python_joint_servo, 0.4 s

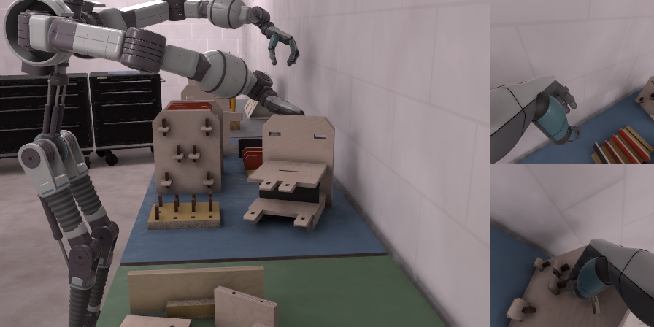R joints 97 28 -104 77 31 -85 70, 882 -242 192, 3 -55 -83, 94 -26 21, 0, tips 21 47 153, 24 70 155, 9 56 78. L joints 129 60 -122 85 117 -38 22, 810 356 416, -1 -47 -88, -100 2 -1, 42, tips 21 -27 153, 34 -89 154, 9 -89 154. Torso joints 542. Base. Camera 959 -1846 565, -14 95 -26, 99 14 -1
right.servo_j([1.685, 0.492, -1.810, 1.347, 0.536, -1.477, 1.224])
right.gripper.move(0.000)
right.move_thumb(0.021, 0.047, 0.153)
right.move_index(0.024, 0.070, 0.155)
right.move_middle(0.009, 0.056, 0.078)
left.servo_j([2.246, 1.040, -2.126, 1.492, 2.048, -0.661, 0.384])
left.gripper.move(0.042)
left.move_thumb(0.021, -0.027, 0.153)
left.move_index(0.034, -0.089, 0.154)
left.move_middle(0.009, -0.089, 0.154)
torso.move(0.542)
base.move(0.000, 0.000, 0.000)

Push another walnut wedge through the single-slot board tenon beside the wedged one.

right.servo_j([1.685, 0.496, -1.808, 1.350, 0.535, -1.478, 1.223])
right.move_thumb(0.026, 0.065, 0.146)
right.move_index(0.027, 0.052, 0.148)
left.servo_j([2.250, 1.039, -2.126, 1.492, 2.046, -0.663, 0.386])
left.move_middle(0.010, -0.089, 0.155)
torso.move(0.541)
